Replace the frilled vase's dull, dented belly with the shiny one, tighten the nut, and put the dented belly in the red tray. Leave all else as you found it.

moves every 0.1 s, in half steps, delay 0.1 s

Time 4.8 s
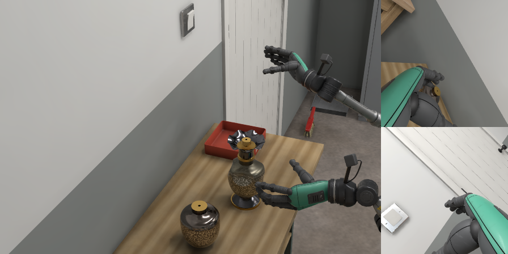C532 R550677634401494514515478596096t515488623i521606624m504606625r487607622l472604602e663735612 L543702518443504582580482557096t515512623i521394624m504394625r487393622l472396602e650743451

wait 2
Li501500500r500511501l500502501
Li502500500m501500500r500542494l502524507
Lm502500500r502564467l506554496
Lr503552448l507562468
Li501500500r502525456l504539454
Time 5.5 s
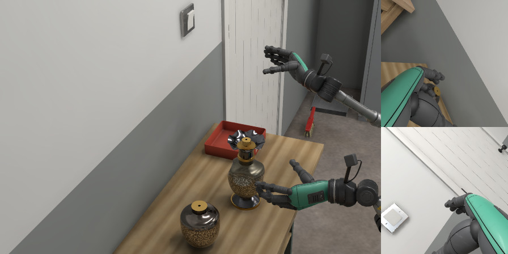C532 R550677634401494514515478596096t515488623i521606624m504606625r487607622l472604602e663735612 L543702518443504582580482557096t515512623i523395624m505394625r488436614l474422609e650743451

Ll502512462
hold
Lr500499495l501500494
Lr500500498l500500498
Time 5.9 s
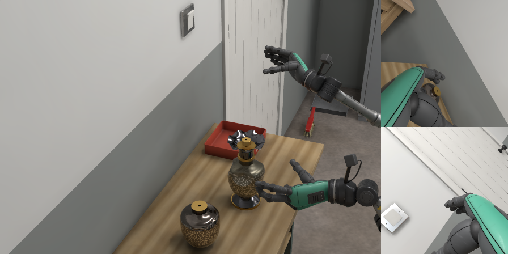C532 R550677634401494514515478596096t515488623i521606624m504606625r487607622l472604602e663735612 L543702518443504582580482557096t515512623i524395624m506394625r490461571l479461562e650743451

Ri501500500r500489501l500498501 Lr500500498
Ri502500500m501500500r500458494l502476507 Lr500500498
Rm502500500r502436467l506446496 Lr500500498
Rm502500500r503448447l507438468
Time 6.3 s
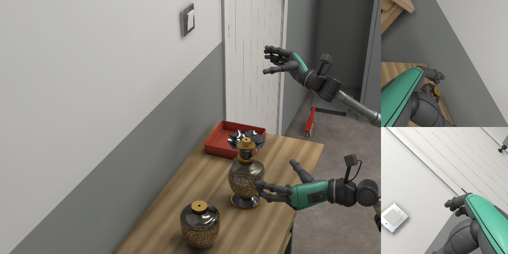C532 R550677634401494514515478596096t515488623i522605624m504606625r487591623l472598605e663735612 L543702518443504582580482557096t515512623i524395624m506394625r490460568l478461560e650743451

Ri501500500r502475456l504461454 Lr500500499
Rl502488462
hold
Rr500501495l501500494
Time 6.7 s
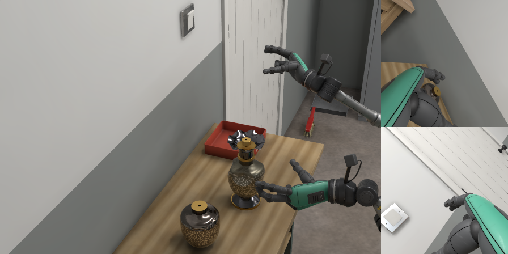C532 R550677634401494514515478596096t515488623i524605624m506606625r490539571l478539565e663735612 L543702518443504582580482557096t515512623i524395624m506394625r490460566l478461560e650743451

R500492500r500500498l500500498 L500492500
R503476500r500500498e501480502 L502476499e500480500
R503458500r500500498e502460503 L503458500e502460499
R504444499500500503500r500500498e502448503 L503444500500500503500e502446499
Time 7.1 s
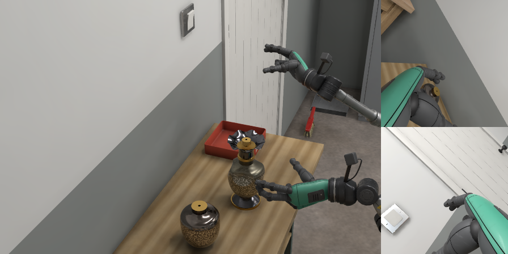C532 R550675634401494514515478596096t515488623i524605624m506606625r490539568l479539560e662734612 L543701518443504582580482557096t515512623i524395624m506394625r490460566l478461560e649742451

R503446500r500501499e496450505 L503446500e498450501
R500452500500500500500r500501499e498454504 L500452500500500500500e500452500
R497458500e500456500 L497458500e502452499
R497464500e503456498 L497466500e506452498
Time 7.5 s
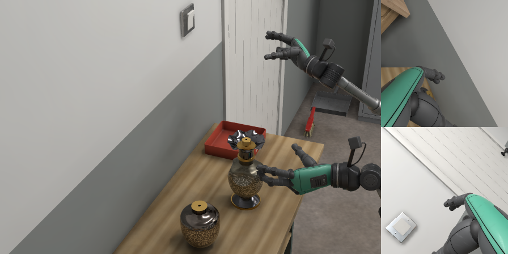C532 R551664634401492514515478596096t515488623i524605624m506606625r490540567l478539560e662724613 L544689518443504582580483557096t515512623i524395624m506394625r490460566l478461560e649731451

R497476500e510458493 L499476498e512454496
R497492500500500497500e508476494 L500492500500500497500
Re503494498
hold
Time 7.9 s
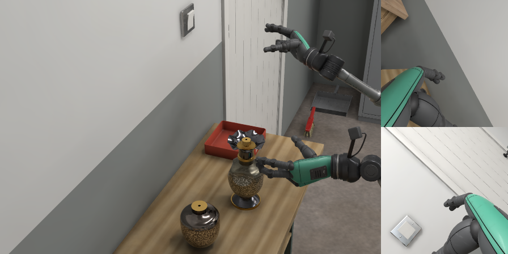C532 R550658634401493514515478596096t515488623i524605624m506606625r490540566l478539560e663716612 L543684518443504582580483557096t515512623i524395624m506394625r490460566l478461560e651722451

hold
hold
L502496499 B501500498
B505502489
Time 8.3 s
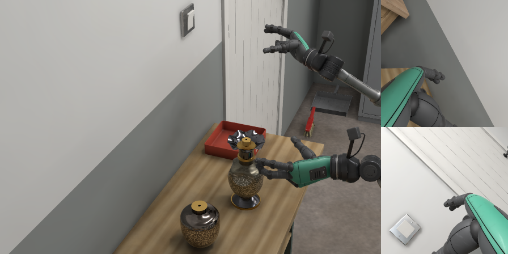C532 R550659634401494514515478596096t515488623i524605624m506606625r490540566l478539560e663717612 L543685518443505582580482557096t515512623i524395624m506394625r490460566l478461560e650723451

B513505474
R497500500 B521509458
L490504497500500500500 B529511444
B534513434
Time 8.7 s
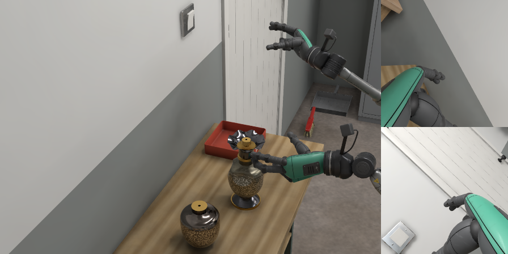C532 R554659640402493520521478595096t515488623i524605624m506606625r490540566l478539560e664716610 L540684524448504585584482552096t515512623i524395624m506394625r490460566l478461560e641723450

L497500500 B537513427
B537514426
B536513428
B532512435
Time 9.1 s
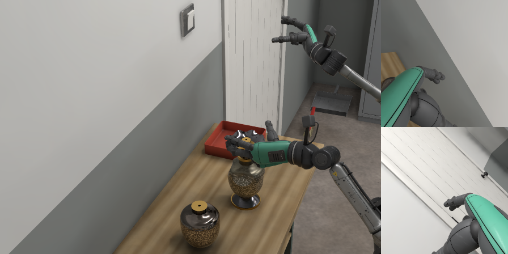C532 R564659654408494539540478589096t515488623i524605624m506606625r490540566l478539560e667716604 L526684543466504594592482534096t515512623i524395624m506394625r490460566l478461560e612723451

B527510446
B519508461
B511504477
hold
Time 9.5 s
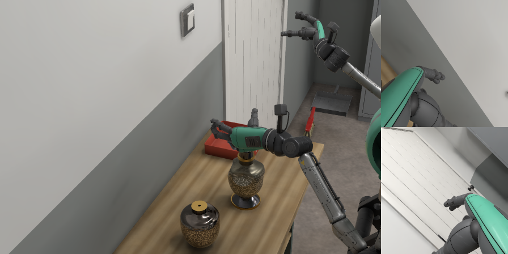C532 R573659664416494553553478582096t515488623i524605624m506606625r490540566l478539560e668716598 L519685561481504598596482519096t515512623i524395624m506394625r490460566l478461560e590723456

hold
hold
hold
hold
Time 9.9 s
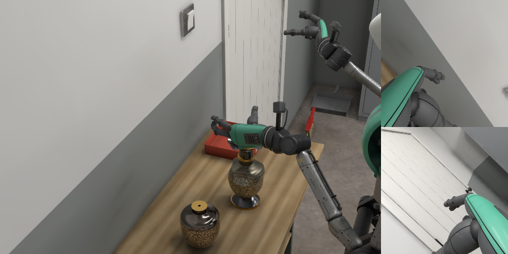C532 R576659665416494555554478581096t515488623i524605624m506606625r490540566l478539560e669716598 L520684563483504598597482518096t515512623i524395624m506394625r490460566l478461560e589723457

hold
hold
hold
R491496487499490508500t500502501i500495501m500498500 L504514492497504502500t500498501i500501501m500502500
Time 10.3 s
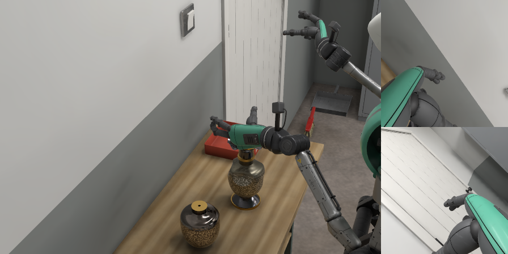C532 R575659665416494555554478581096t515488623i524605624m506606625r490540566l478539560e668716598 L520684563483504598597482518096t515512623i524395624m506394625r490460566l478461560e589723457

R477492475499476518500t500507501i500489501m500492500 L504532482494508505500
R461488457500460530500t500511501i500486501m500488500 L506554471488514507500
R450484442500450537500t500512501i500488500m500488500 L508570464483518510500
R442482431496440542500t500512500i500489500m500488500 L511584457479520513500e489456397
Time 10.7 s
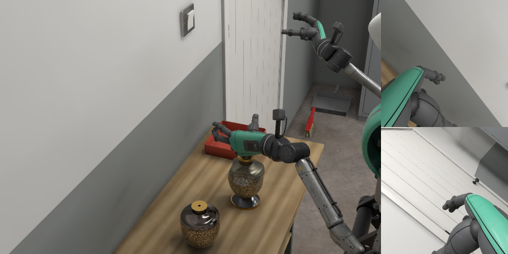C532 R571657660410484541544484589088t515494624i524595626m506599625r490540566l478539560e669717596 L521691560488509599598486514096t515510624i524397625m506396625r490460566l478461560e589721449

R438482426496432545500t500512500i500489500m500488500 L513592456479522513500e484446400
R439482423496430545500t500512500i500489500m500488500 L514596465478524514500
R441482419496428542500t500512500i500489500m500488500e474510492 L513596481479522513500
R443480415497426537500t500511500i500495500m500489500e471508504 L511580515484516509500
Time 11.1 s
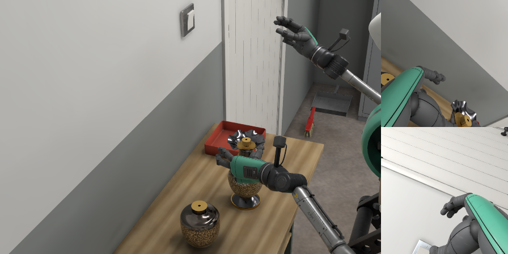C532 R559653643410456501504494600058t515509624i524581626m506584625r490540566l478539560e667720590 L524710551501523597600496500096t515510624i524398625m506396625r490460566l478461560e586712429

R445482411498424534500i500496500m500495500e459508505 L511558546491510504500
R453482408497422530500t500503500m500497500e453506507 L507532554494504502500
R458484402499418523500t500499500e453502514 L503516542
R463490396503416515500t500508499i500494499m500494499r500500499l501500499e460494534 L501506522
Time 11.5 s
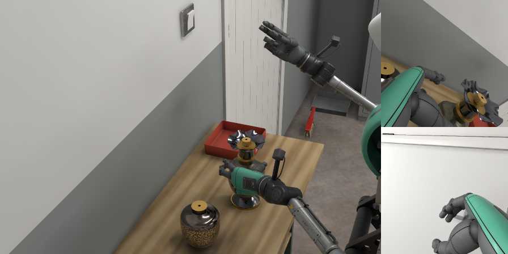C532 R549648624435436460454491588040t515519624i524574626m506575625r490540566l478539560e659721590 L526723557508530595600500492096t515510624i524398625m506396625r490460566l478461560e583713433

R468492392507418510500t500501500i500499500m500499500r500499500l501500500e458488541
R474496393510418500500i500501500r500500501e460480554
R478502392515418494500r500500501e462470567
R485510392521420487500e465460580
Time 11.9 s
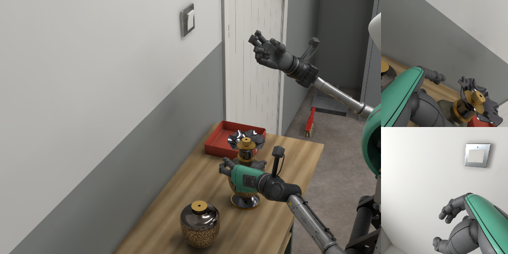C532 R544646601472434430414485548036t515522624i524572625m506572625r490540566l479539559e650720597 L526724560508531595600500492096t515510624i524398625m506396625r490460566l478461560e583715436

R489514394524422482500
R493522396528426474500
R496530399535430470500
R497540408542438462500
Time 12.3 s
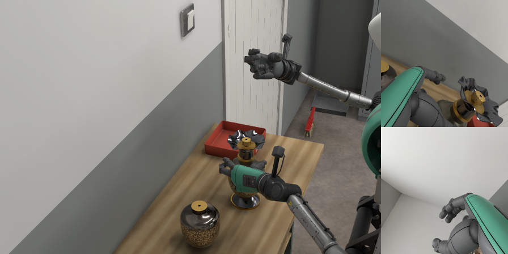C532 R543650578509447416400493494038t515520625i524574625m506573625r490540566l479539560e641711612 L526724560508531595600500492096t515510624i524398625m506396625r490460566l478461560e583715435

R497546415547444459500
R500554426554454455500
R500558433557460453500
R498560447562470452500
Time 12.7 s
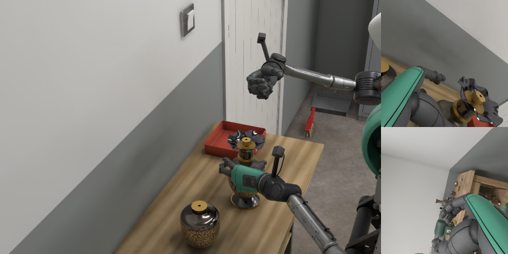C532 R544661560533468411414528458038t515520625i524574625m506573625r490540566l479539560e630699623 L526724560508531595600500492096t515510624i524398625m506396625r490460566l478461560e583715435

R497562455565478453500
R495562469567488453500
R492562479570496454500
R489558491573506457500
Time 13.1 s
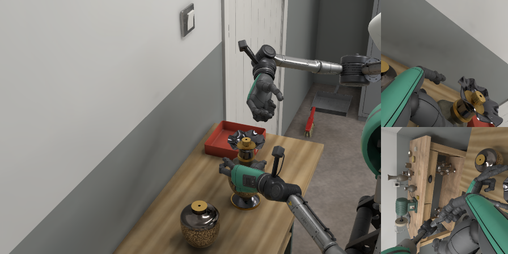C532 R544675551541495409438572468038t515520625i524574625m506573625r490540566l479539560e618685628 L526724560508531595600500492096t515510624i524398625m506396625r490460566l478461560e583715436

R487554499573514461500
R485550511572520467500e452432495
R485546516572526470500e454426491
R482538523573532474500
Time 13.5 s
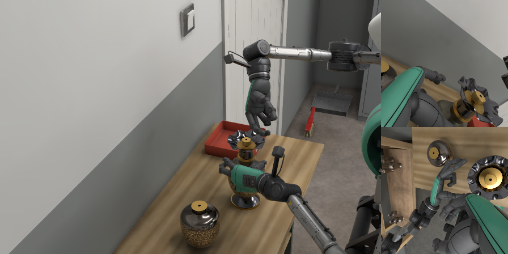C532 R541688552537530412461591515038t515520625i524574625m506573625r490540566l479539560e608672627 L526724560508531595600500492096t515510624i524398625m506396625r490460566l478461560e583715436

R483528527572536477500
R482520533571540482500
R482512536569542489500e459434471
R483506537567546493500e465406469
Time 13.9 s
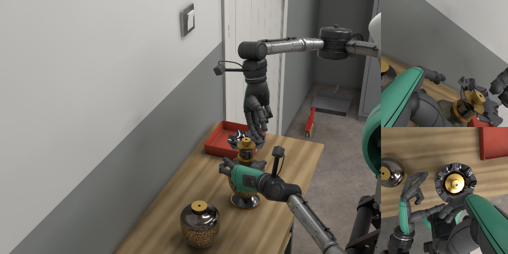C532 R537696559524566429486575565038t515520625i524574625m506573625r490540566l479539560e599659623 L526724560508531595600500492096t515510624i524398625m506396625r490460566l478461560e583714436

R482500540566548496500e468386459
R482496543567548500500e466384443
R480498544566548502500e466400426
R481500541561546502500e466432423 L500498500
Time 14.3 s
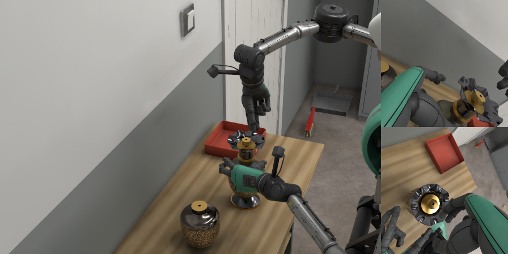C532 R533697569507592462515537592038t515520625i524574625m506573625r490540566l479539560e592639615 L526724560508531595600500492096t515510624i523398625m506396625r490460566l478461560e583715435

R483510537556542501500
R489526525537526500500
R494536512517512500500
R498528504
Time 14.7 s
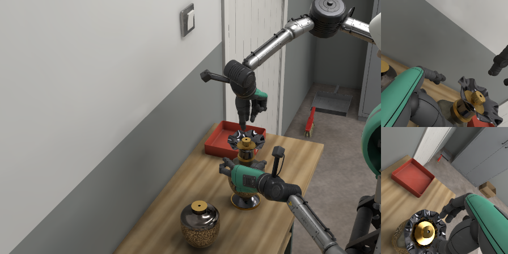C532 R529699578500600498541502591038t515520625i524574625m506573625r490540566l479539560e585631602 L526724560508531595600500492096t515510624i524398625m506396625r490460566l478461560e583714436

R501512502
hold
hold
hold
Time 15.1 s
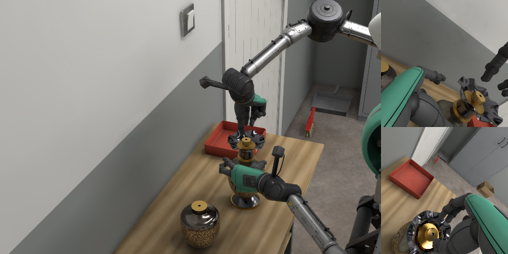C532 R528703578500600500542500591038t515520625i524574625m506573625r490540566l479539560e584633601 L527724560508531595600500492096t515510624i524398625m506396625r490460566l478461560e583714436

hold
R502510499500514500500 L504502519t500492501i500504500m500506500
R502520496502528499500 L507504537t500486501i500509500m500511500
R502530496502540499500 L509506553t500487500i500509499m500512500
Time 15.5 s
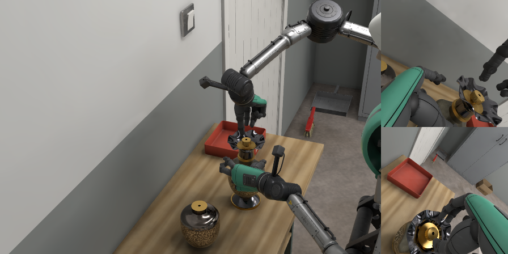C532 R529704578500600500548500588038t515520625i524574625m506573625r490540566l479539560e584634601 L527724563508531595600500492091t515506624i523401626m506399625r490460566l478461560e583715437

R502534499500544500500 L509508556t500490500m500512500
R503534498500544500500e486514478 L509506550t500496500i500506499m500510500
R502530496499538498500e488484464 L507504540t500495500m500505500
R502520496500530500500e491468457 L504504526i500506500m500504500e498508521
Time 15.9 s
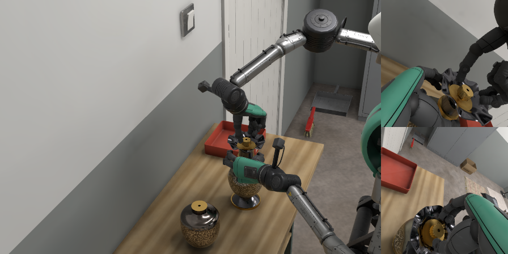C532 R529711578500600500571500570038t515520625i524574625m506573625r490540566l479539560e581639597 L529726573508531595600500491067t515494625i523411625m506413625r490460566l478461560e584720447

R500512497500520500500e496470464 L502502516t500494500i500503500e499504516
R499504498500510500500e499478476 Lt501479498i500510500m500511498r500499498l501500498
Re500492490 L502500503t500495500i500503500m500503500r500499500l501500500
Lt499505500i501500500m501498500
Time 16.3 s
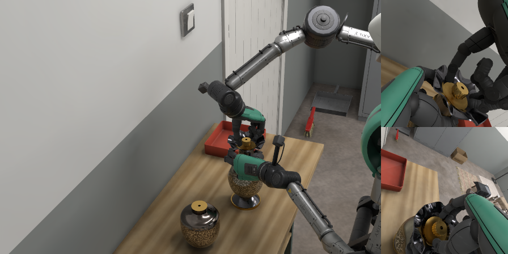C532 R529713577500600500580500561038t515520625i524574625m506573625r490540566l479539560e580634590 L529726576508531595600500492047t516482624i523419625m506420624r490460565l479461559e584721451

Lt499511500i500496500r500500501l500500501
R500502500500500500500
Rt500504500i500497500m500497500 Lt500497500i500503500m500503500
R501504502t500509500i500491500m500492500 L499500498t500489500i500510500m500510500
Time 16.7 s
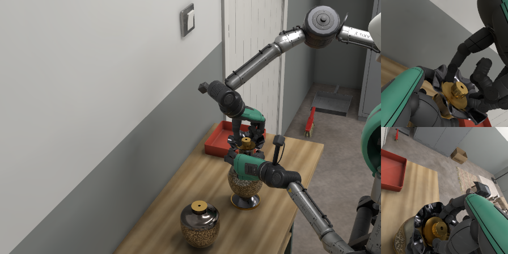C532 R529713577500600500580500561038t515520625i524574625m506573625r490540566l479539560e580634590 L529726576508531595600500492060t515491624i523416625m507416625r490460566l479461560e584721451

R502508503t500513500i500488500m500488500 Lt500487500i500512500m500512500
R501508504t500506500i500493500m500494500 L497498500t500488500i500512500m500512500
Rt500507498i500498499m500498499r500500499l500500499 Lt500501500i500509500m499500500
Rt502516494i499496498m500496497r500500497l500500498 Lt501491498i500502499m499504498r500500499l500500499
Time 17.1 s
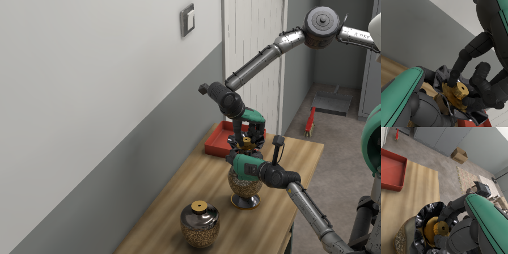C532 R529714578500600500580500561022t515527625i524564626m506564626r490540566l479539560e580634590 L529726576508531595600500492041t514483625i524428626m507425626r490460566l479461560e584721451

Rt503526490i498491496m500491495l500500497 Lt502478495i499505498m499508497r500500497l500500497
Rt503525490i498489496m500490495r500500497 Lt503469492i499509497m500512496l501500497
R503500500500496500500t503526490i498488496m500488495r500500497l501501497 L500500500t503471492r500500497
R503498500500474500500t503526491r500500497e505494511 L500502500t503470492i499513497m500515496r500500497l501499497
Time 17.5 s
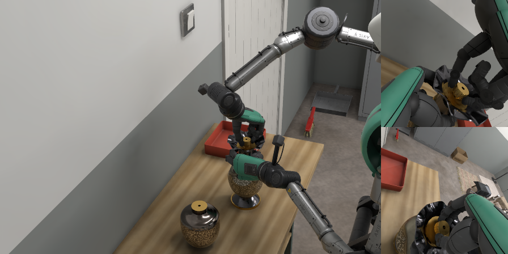C532 R529715578500600500579500561019t515530623i523564624m506564624r490540563l479539557e580635590 L529726576508531595600500491039t515481624i524428625m506425625r490460563l479461557e584721451

R503498500501448502500m499489496r500500497l501501498 L499504498t503471492
R502500503501420502500r500500497l500500498e516478528 L499506498r500500497
R502500503500398500500e524480547 L502506499r500499497l500500498
R502498503500388500500r500501497l500500498e531496569 L500506500
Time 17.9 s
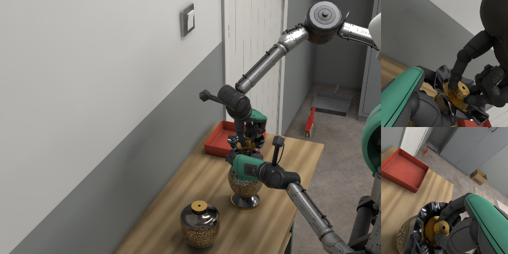C532 R529715578500600500548500588018t515530624i523563625m505563624r490540560l479540554e581632593 L529726576508531595600501491039t516481624i524429625m507426625r490460560l479460554e584721451

R501498504500388503500e536510580 Lr500499497l500500498
R500498503500388503500e546506583
R500498503500388503500r500501499l500501499
R498496504501388502500 Lr500499499l500499499
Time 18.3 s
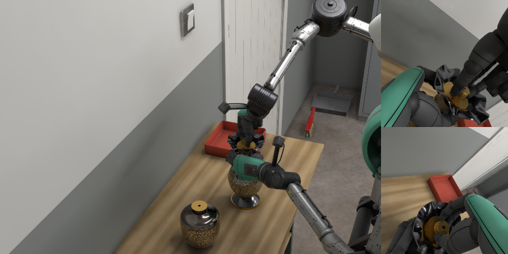C532 R529715578500600500472501596018t516530624i523564625m505563624r490541557l479540552e588632608 L529726576508531595600501492039t516481624i524429625m507426625r490459557l479460552e584721451

R498496504501388502500e566480566
R498496501500386503500t501526490r499501499l500501499
R498496501500386503500e575490562 Lt501471492r499499499l500499499
R498496501500388503500
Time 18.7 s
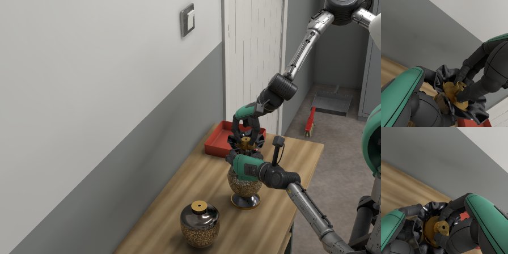C532 R529715578501600500412501548018t516530624i523564625m505563624r490542556l478542551e601629621 L529726576508531595600501492039t516481624i524429625m507426625r490458557l478459551e584721451

R498496501500394503500e558496539
R498496501500408503500
R498496501500426503500
R497496500500436503500
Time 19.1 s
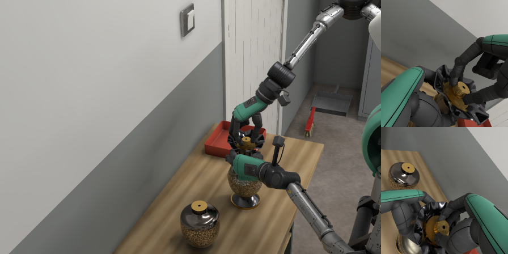C532 R529715578501600501402501481018t516531624i523564625m505563624r490542556l478542551e612629629 L529726576508531595600501492039t516481624i524429625m507426625r490457556l478458551e584721451

R496494501498438501500e512526516
R497494502498438501500e512562526
R498494501500436503500
R498494501500434503500t500525490i499487496r500501500
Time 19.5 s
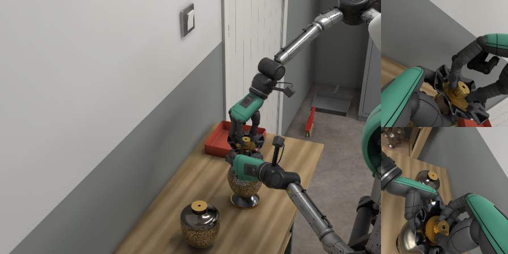C532 R529715578501600501419501442018t516531624i523564625m505563624r490542556l478542551e614634632 L529726576508531595600501492039t516481624i524429625m507426625r490457556l478458551e584721451

R498494501498422501500
R500494500498408501500
R500496500498396501500e446546470
R499496498500390503500
